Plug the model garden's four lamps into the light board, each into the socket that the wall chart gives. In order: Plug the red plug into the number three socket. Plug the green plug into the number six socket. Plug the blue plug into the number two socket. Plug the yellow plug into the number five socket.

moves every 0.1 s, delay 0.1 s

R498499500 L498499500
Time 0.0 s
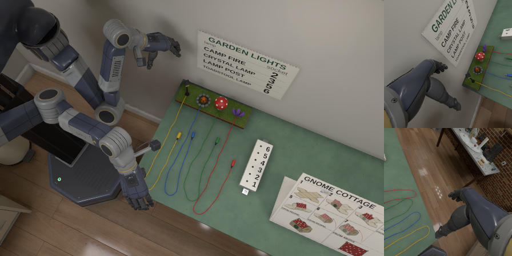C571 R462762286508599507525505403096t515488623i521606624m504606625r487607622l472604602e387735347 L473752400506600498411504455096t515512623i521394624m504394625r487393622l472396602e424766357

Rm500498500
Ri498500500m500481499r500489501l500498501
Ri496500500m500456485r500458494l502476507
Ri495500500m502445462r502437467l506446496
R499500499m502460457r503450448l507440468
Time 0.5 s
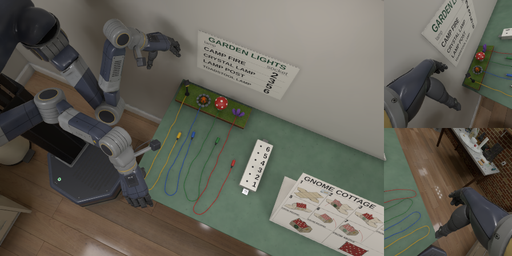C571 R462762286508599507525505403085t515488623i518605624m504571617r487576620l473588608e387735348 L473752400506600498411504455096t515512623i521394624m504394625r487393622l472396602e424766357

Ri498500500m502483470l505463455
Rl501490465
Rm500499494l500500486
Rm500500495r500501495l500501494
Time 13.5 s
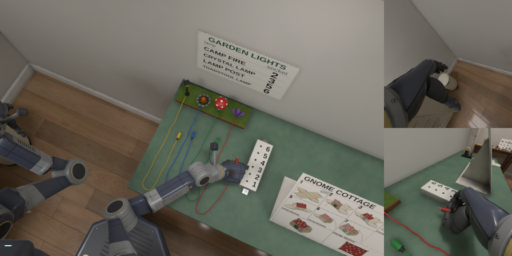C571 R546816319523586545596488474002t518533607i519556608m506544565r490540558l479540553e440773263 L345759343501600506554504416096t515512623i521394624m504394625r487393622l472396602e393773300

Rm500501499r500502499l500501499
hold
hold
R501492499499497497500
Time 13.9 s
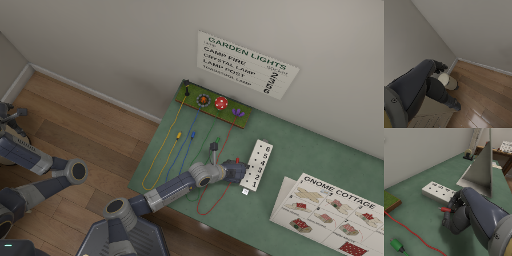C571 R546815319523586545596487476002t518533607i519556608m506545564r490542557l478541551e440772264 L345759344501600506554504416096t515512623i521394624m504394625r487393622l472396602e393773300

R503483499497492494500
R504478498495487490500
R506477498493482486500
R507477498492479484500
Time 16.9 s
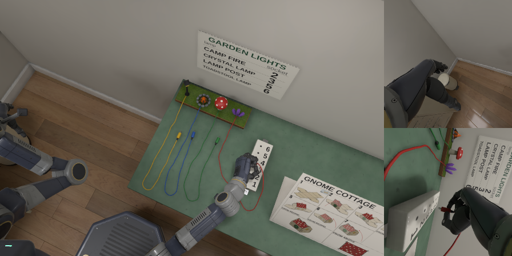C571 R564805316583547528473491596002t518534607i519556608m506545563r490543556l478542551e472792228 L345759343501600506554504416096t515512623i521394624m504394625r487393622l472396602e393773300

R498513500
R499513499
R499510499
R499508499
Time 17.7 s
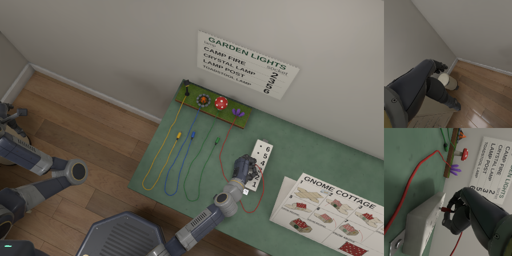C571 R564812316584547528473491596002t518534607i519556608m506545563r490543556l478542551e471792227 L345759343501600506554504416096t515512623i521394624m504394625r487393622l472396602e393773300

Rt501506497i502493496m500501500
Rt501507497i502492496
Rt501508496i501491495m500500499
Rt501511494i501488493
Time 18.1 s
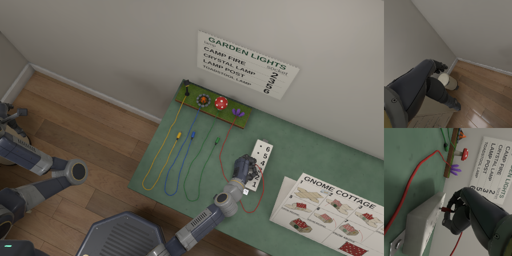C571 R564812317584547528473491596002t518534606i520556608m506545563r490543556l478542551e471792227 L345759343501600506554504416096t515512623i521394624m504394625r487393622l472396602e393773300

R499502499t503518490i504483489m500499501r500500501
R499504499t503521487i504480486m500500501
R499508497i502479485r499500500
R499511497t504522487m500500499
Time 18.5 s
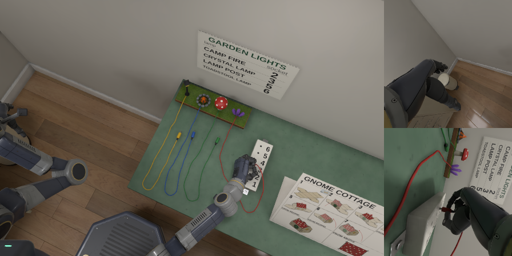C571 R564812317584547528473491596001t517534606i519556608m506545564r490543557l478542551e471792227 L345759343501600506554504416096t515512623i521394624m504394625r487393622l472396602e393773300

R499514497i505479485m500500499
R499517497
R499518497
R500515497
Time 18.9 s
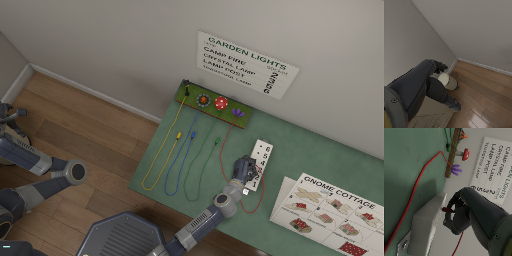C571 R564813316584546528473490596000t515535606i518556608m506545563r489543556l478541551e472792227 L345759343502600506554504416096t515512623i521394624m504394625r487393622l472396602e393773300

hold
hold
hold
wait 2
R499508498
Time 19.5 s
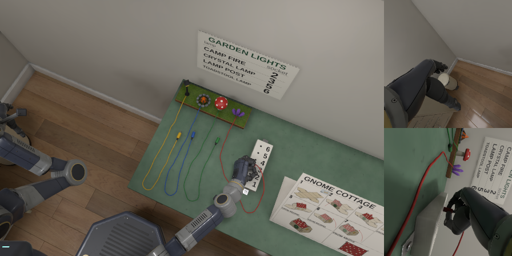C571 R564815316584546528473490596000t514536605i518557608m506545563r489543556l478541551e472792227 L345760343502600506554504416096t515512623i521394624m504394625r487393622l472396602e393773300

R498502499
R498499499
R499497499 L500499499
R499496499
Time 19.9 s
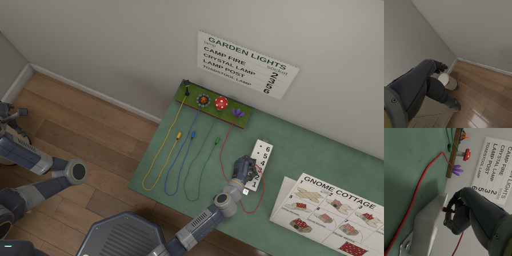C571 R564814316583547528473491596000t515535606i518556608m506545563r489543556l478541551e471792227 L346760344501600506554504416096t515512623i521394624m504394625r487393622l472396602e393773300

R498496499t505519487i505480486r500501499
Rt504516490i504484489l500501499
Rt504518488i504482487
Rt504521487i505480486
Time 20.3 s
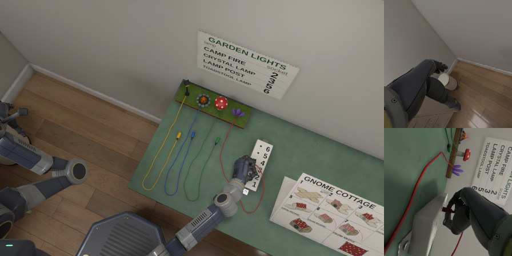C571 R564814316583548528473491596000t516535606i518556608m506545563r490543556l478542551e471792227 L345759344501600506554504416096t515512623i521394624m504394625r487393622l472396602e393773300

R499497499t504522486i505479485
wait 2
R499498499t502512493i503489493
R499499499t500501500i500499500
Rt500498500i500501500
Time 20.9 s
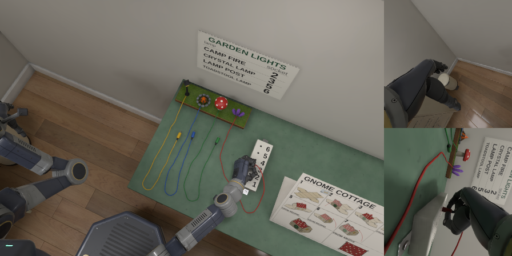C571 R563814316583547528473491596001t516535606i518556609m506545563r490544556l478542550e471792227 L345759344501600506554504416096t515512623i521394624m504394625r487393622l472396602e393773300

R499500499t500497500i500503500
Rt500497499i500503499
R499499499t500493501i499509499m500499503r500499502l500499502
R495492498t501494500i499509499m500499507r500498505
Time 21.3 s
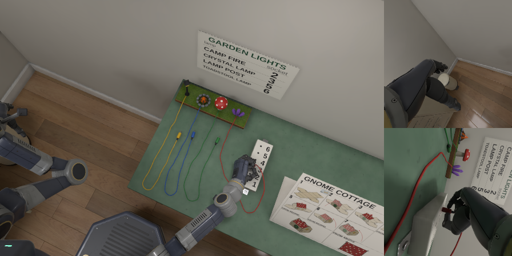C571 R563814316584547528473491596006t516531606i518560609m506545563r490544556l478542550e471792227 L345759344501600506554504416096t515512623i521394624m504394625r487393622l472396602e393773300

R490484497501500501500t501497500m500498507r500499503l500499504
R487477497506503508500m500500506r500498506l501498506
R486474498513506515500i499500500m500500505r500500504l501499503
R487475499517508520500i500499500l501500502
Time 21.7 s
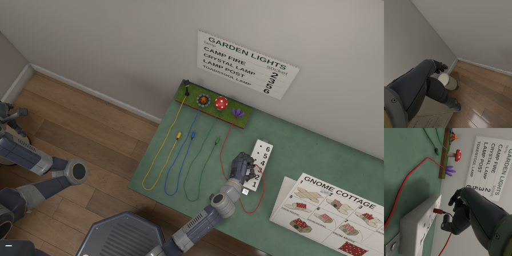C571 R559806316580552529477482596014t517526607i517568608m506543571r490541562l478540556e469793226 L345759344501600506554504416096t515512623i521394624m504394625r487393622l472396602e393773300

R488478500518511522500r500500502l500500502e491500504
R488480502519513523500
R487483504519514523500
R487486504517516522500r500499501l501500501
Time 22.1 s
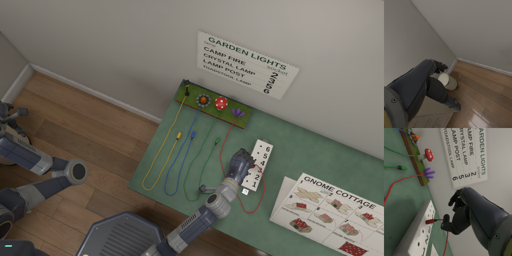C571 R553798317566568533504453588014t517526607i517567608m506543574r490541564l478540558e465793226 L345759344501600506554504416096t515512623i521394624m504394625r487393622l472396602e393773300

R486488505516518522500
R485489506517520521500r500499501l501499501
R484491507517520520500r500500501
R484495508516521520500m500500501
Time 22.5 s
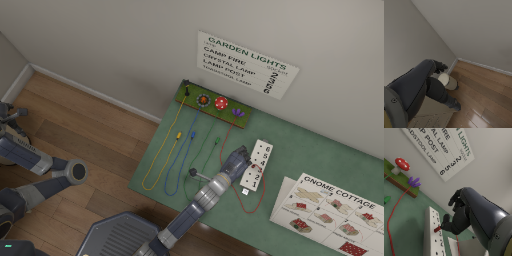C571 R547794319553577535539441571014t517527607i517567608m506543574r490540565l479540559e460793229 L345759344501600506554504416096t515512623i521394624m504394625r487393622l472396602e393773300

R484497509515522519500
R483500510515523518500
R483503510516523517500
R482506511516523517500
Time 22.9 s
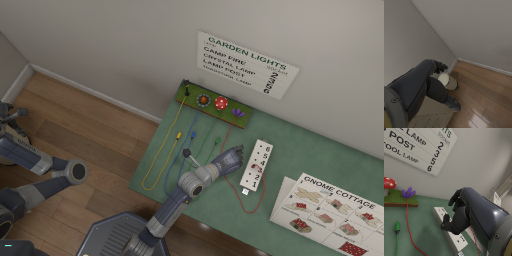C571 R539793324541582540577445533013t517527607i517567608m506543574r490540566l479539560e452791235 L345759344501600506554504416096t515512623i521394624m504394625r487393622l472396602e393773300

R482509512517523517500e479488524
R483513512517523516500
R483517513518522516500
R484521513519522516500
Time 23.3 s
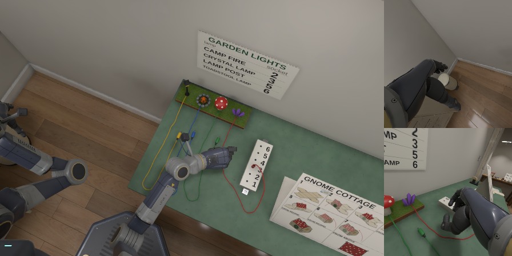C571 R531798330536580548593464491013t517527607i517567608m506543574r490540566l479539560e444787244 L345760344501600506554504416096t515512623i521394624m504394625r487393622l472396602e393773300

R485525513519520516500
R488529512518517515500
R492530511516514513500
R497524507510509509500
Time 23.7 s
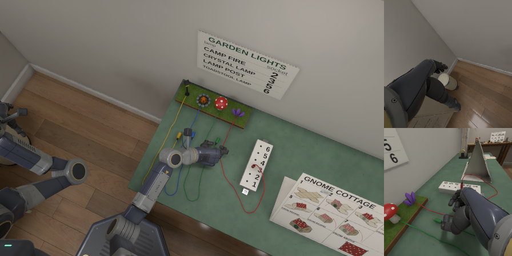C571 R525810337534573559590492458013t517527607i517567608m506543574r490540566l479539560e441783250 L345760344501600506554504416096t515512623i521394624m504394625r487393622l472396602e393773300

R499517503504503504500
R500508501
R500502499
hold
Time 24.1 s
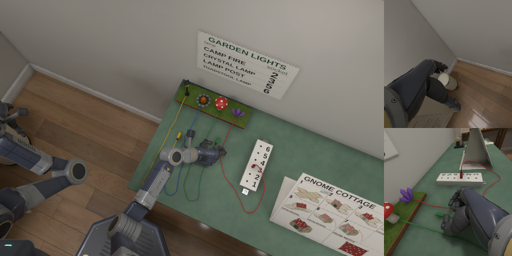C571 R524816339533571562588500453013t517527607i517567608m506543574r490540566l479539560e442782252 L345759344501600506554504416096t515512623i521394624m504394625r487393622l472396602e393773300

hold
R502503503496500502500t500501500
R503507506492499504500t501503499i501497499m500500499r500500499l500500499
R504511510488499506500t501500500i500499500m500501500r501500500l501500500
R505514511486499507500t500502499i500498499m500500499r500500499l500500499
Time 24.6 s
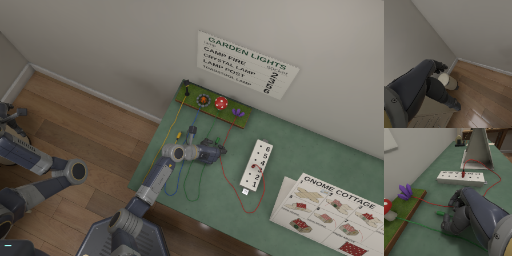C571 R525819341530577556589500454011t517528606i518565607m506543574r490540566l479539559e443780256 L345759344502600506554504416096t515512623i521394624m504394625r487393622l472396602e393773300

R505513510488499506500t500500501i499500500m500500501r500500501l500500501
R504513506492499504500t500501500
R502511502496499502500t500499500
R500509500499500501500
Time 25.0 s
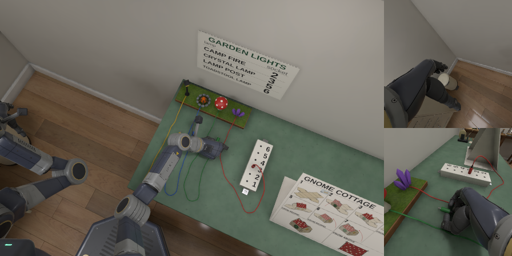C571 R527826344522587544589499455011t517529607i517565607m506543575r490540566l479539560e450772266 L345760344501600506554504416096t515512623i521394624m504394625r487393622l472396602e393773300

hold
hold
R500503499t500499501i500500501
hold
hold
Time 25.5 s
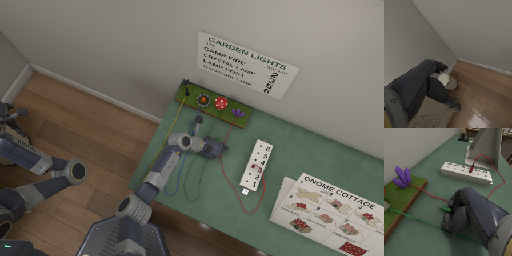C571 R526827344522587543589499455011t518529606i518565607m506543575r490540567l479539560e451772267 L345760344502600506554504416096t515512623i521394624m504394625r487393622l472396602e393773300

R500504499t500504501i501496501
hold
Ri500495500
Rt499503500i500495500
R500503498i500495500
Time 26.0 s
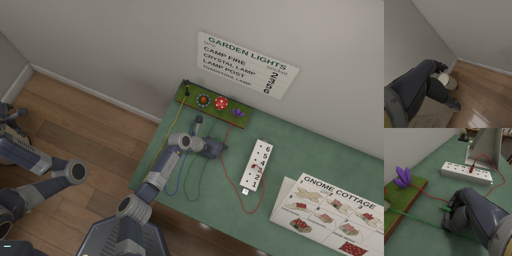C571 R526827345522587543589499455005t518532606i518561608m506543575r490540567l479539560e451772267 L345760344502600506554504416096t515512623i521394624m504394625r487393622l472396602e393773300

R500503498t499502500i500495500
Rt499498500i500499500m500500499
R499502498t500503498i501496498m500500498r500500498l500500499
R499497498t500507497i501493496m500500497r500500497l501500497
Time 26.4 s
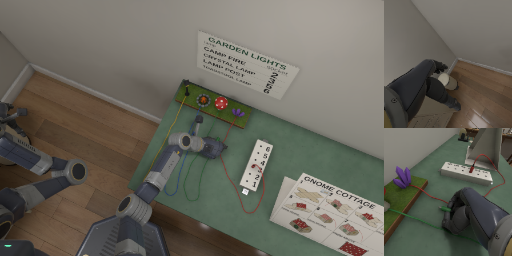C571 R527827345522587543589499455003t518533606i518558608m506543574r490540567l479539560e451772267 L345760344501600506554504416096t515512623i521394624m504394625r487393622l472396602e393773300

R500491498500499500500t501509496i502491495m500500497r500500497
R503484498500497498500t501507497i502493497m500500497r500500497l501500497
R504481498499494495500t501504499i501496499m500500497r500500497l501500497e493500498
R506480498498492494500t500503499m500500497r500500497e494502497
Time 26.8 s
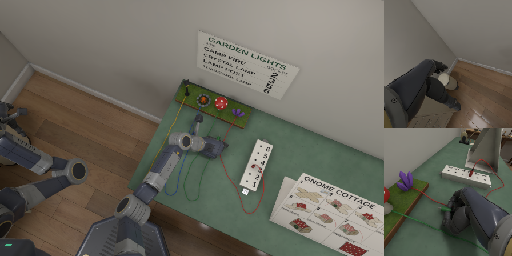C571 R527822345523587543591497458001t518534606i520557607m507543570r490540563l479539557e450772266 L345760344501600506554504416096t515512623i521394624m504394625r487393622l472396602e393773300

R507482497498492494500m500500497r500500497l500500498e497504495
R506487498498494494500i500496498m500500497r500500497l500500498e499504496
R504492498499496496500m500500497l500501498
R501496498
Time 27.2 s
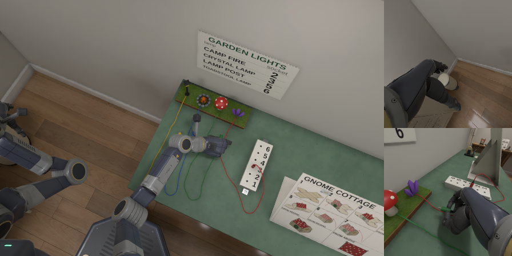C571 R530815344526587543594488468001t518534606i519557608m507543566r490540559l479539554e448773265 L345760344501600506554504416096t515512623i521394624m504394625r487393622l472396602e393773300

R500498499500499499500m500501498r500501499l500501499
hold
hold
R504491499498496498500r499501499l500501499
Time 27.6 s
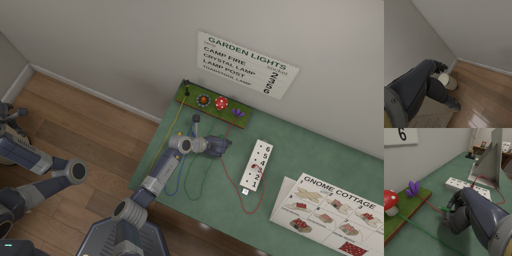C571 R530815344526586543594487469002t518534606i519557608m507544564r491541558l479540552e447774264 L345760344501600506554504416096t515512623i521394624m504394625r487393622l472396602e393773300

R508483498496491495500
R511478498494486491500
R514476498492482487500r500502499
R516477498490478485500
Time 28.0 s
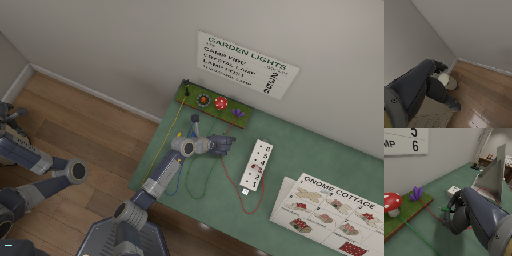C571 R534808344528587541596475487002t518534606i519557608m507544564r490541557l478541552e447775262 L345760344501600506554504416096t515512623i521394624m504394625r487393622l472396602e393773300

R517480498489476484500t500504498
R518483498489476483500t500505497i501495497m500500499
R518486498489476482500t500506497i501494497
R517489498489477481500t501507497i502493496
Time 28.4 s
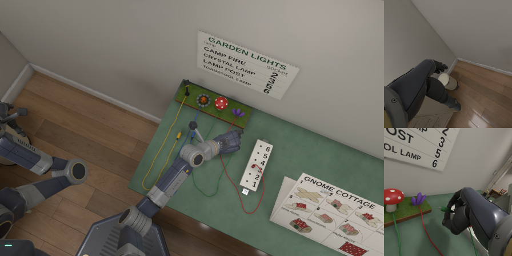C571 R542799343535586537585454526001t517534606i519557608m507545564r490543556l478541551e451780258 L345760344502600506554504416096t515512623i521394624m504394625r487393622l472396602e393773300

R516491497489477481500i502492496
R516493497488478481500t501508496i501491495
R516495497487479480500
R516498498487480479500t501510495i501491495
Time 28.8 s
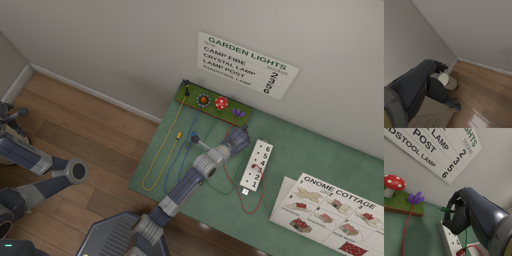C571 R550795343547581536555442560001t517534606i519556607m507544563r490543556l478541551e460785251 L345759344502600506554504416096t515512623i521394624m504394625r487393622l472396602e393773300

R515500498486480479500
R515501497485482479500
R516503497484483479500
R516504497483484478500
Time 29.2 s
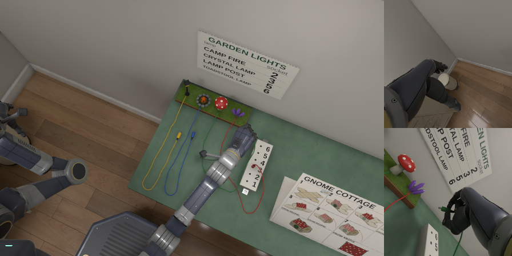C571 R557795342562571534516447583001t517534606i519556607m507544563r490543556l478541551e475787243 L345759344502600506554504416096t515512623i521394624m504394625r487393622l472396602e393773300

R517505496482486478500
R517508496481488478500
R517510496481489479500t500507497i501493497m500501499r500500499l500501499
R518512495482491481500t501506498i501494498
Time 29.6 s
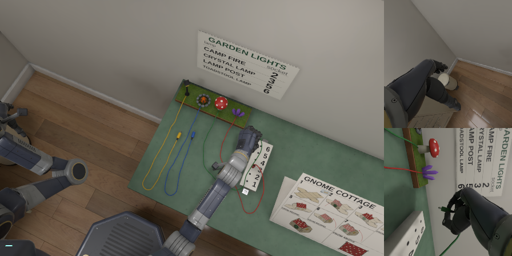C571 R565798341577557529484473595001t517534606i519556607m507545563r490543556l478541551e488784237 L345759344501600506554504416096t515512623i521394624m504394625r487393622l472396602e393773300

R518514494485494485500t501504498i501496498
R514513495492497491500i501495498m500500501l500500501
R509510495r500500501
R504505497
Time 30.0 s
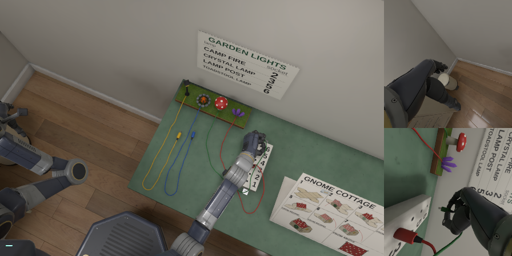C571 R573804339584547526473494596002t517534606i519557608m507545563r490543556l478542551e495781236 L345759344501600506554504416096t515512623i521394624m504394625r487393622l472396602e393773300

hold
hold
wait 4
R498498500
hold
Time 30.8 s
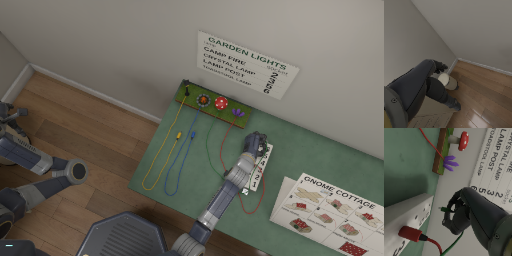C571 R574804338584547526473494596002t517534606i519557608m507545563r490543557l478542552e496781235 L345759344501600506554504416096t515512623i521394624m504394625r487393622l472396602e393773300

R499499499
hold
R499500499
R499507500
R499513500
R499513500
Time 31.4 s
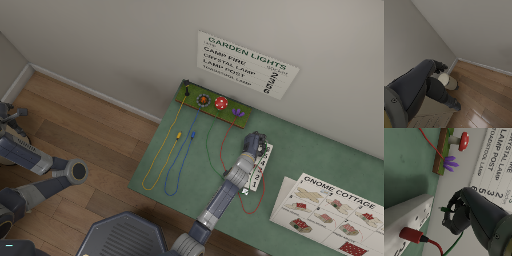C571 R573806338584547526473494596002t517534606i519557608m507545563r490543557l478542552e496781236 L345759344501600506554504416096t515512623i521394624m504394625r487393622l472396602e393773300

R499511499
R499509498
R499507498
R499504499
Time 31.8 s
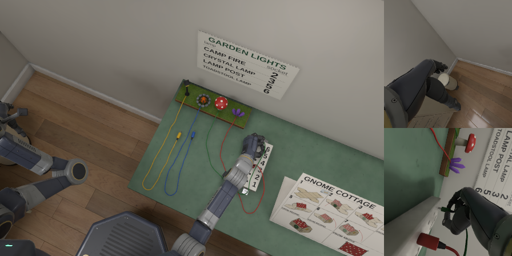C571 R573811338584547526473494596002t517534606i519557608m507545563r490543557l478542552e496781235 L345759344501600506554504416096t515512623i521394624m504394625r487393622l472396602e393773300

Rt500505498i501494496
Rt500506498i501493496
Rt501507497i502492495r500500499
Rt501508496i502491495l501500499
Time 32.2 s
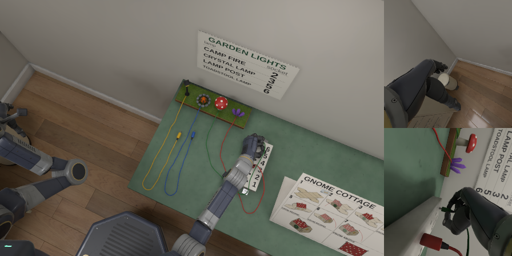C571 R573812338584547527473493596002t516534606i518557608m507545563r490543557l478542552e497780235 L345759344501600506554504416096t515512623i521394624m504394625r487393622l472396602e393773300

Rt502509496m500500499
R499502498t502512494i502488493
R499503498t503518490i503483489m500499500r500500501l500499501
R499504498t504521487i505480486
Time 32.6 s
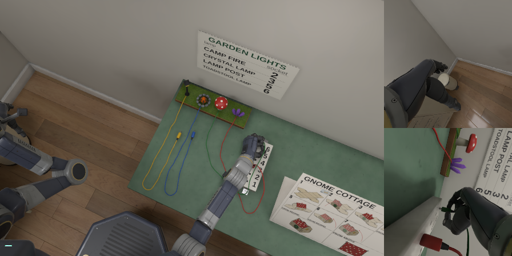C571 R573812338584547527473493596001t516534606i519556608m507545563r490543556l478542551e497780235 L345759344501600506554504416096t515512623i521394624m504394625r487393622l472396602e393773300

R499508498t504522487r499500500
R499512497m500501500l500500499
R499515497i505479485
R499518497
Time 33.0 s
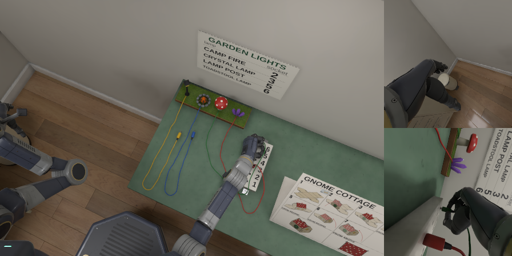C571 R573813338585546527473493596000t516535606i518557608m507545563r490542556l478541551e497780235 L345759343502600506554504416096t515512623i521394624m504394625r487393622l472396602e393773300

R499519496
R499516496
hold
hold
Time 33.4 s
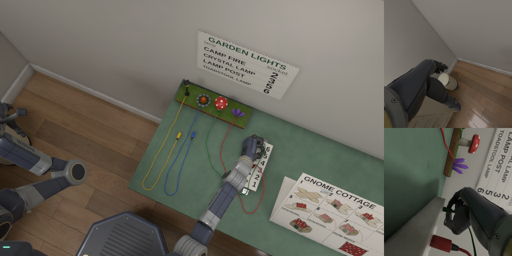C571 R574814338585545527473492596000t514536605i518557608m507545563r489542556l478541551e498779235 L345759343502600506554504416096t515512623i521394624m504394625r487393622l472396602e393773300

hold
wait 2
R498509497
R498503498
R499500498
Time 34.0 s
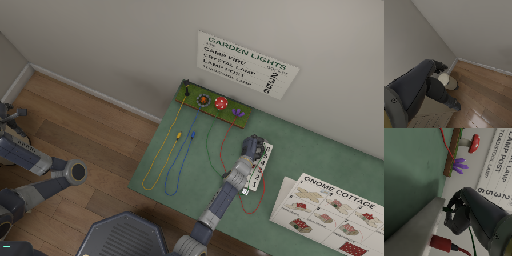C571 R573814338585546527473493596000t514536605i518557608m507545563r489542556l478541551e498780235 L345760344502600506554504416096t515512623i521394624m504394625r487393622l472396602e393773300

R499497498
R499497498499500500500
R498497499
R498497499
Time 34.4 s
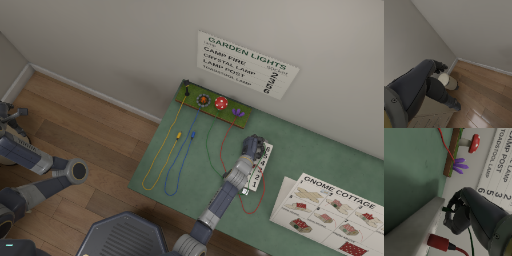C571 R574814338584547526473494596000t515536606i518557608m507545563r489542556l478541551e497780235 L345759344501600506554504416096t515512623i521394624m504394625r487393622l472396602e393773300

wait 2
R499499499t502511494i502489493
R499500499t499500500i500499500
Rt500498500i500501500
Rt501497500i500502500
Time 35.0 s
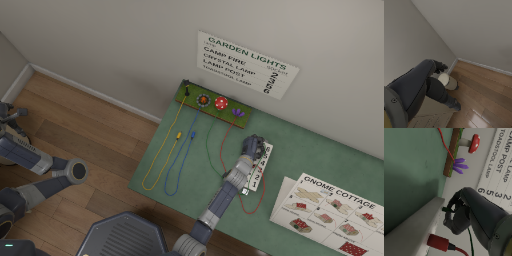C571 R573814338584547526473494596001t515535606i518557609m507545563r489542556l478541551e497780235 L345759344501600506554504416096t515512623i521394624m504394625r487393622l472396602e393773300

Rt501496501i500503499
R498499499t500493501i499509499m500499503r500499502l500499501
R494491498t501494501i499510499m500499506r501497503l501498505e491505502
R489483497502500501500t501497500i499506500m500500506r500498506l501499504e486508500
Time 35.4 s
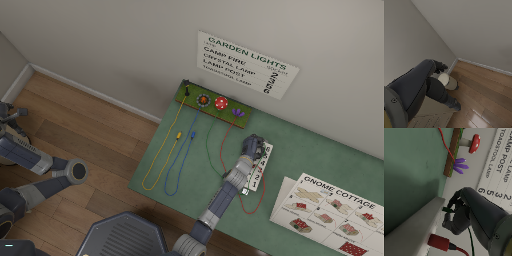C571 R573814338584547526474494596009t515530607i518562608m507545564r490542556l478541551e497780235 L345759344501600506554504416096t515512623i521394624m504394625r487393622l472396602e393773300

R486477496508502506500i500501500m500500506r500499504
R483474495514504511500t501500499m500499505r500500503l501500504
R481475496519505516500m500499504r500500502
R480477497522507519500r500500502l500499504
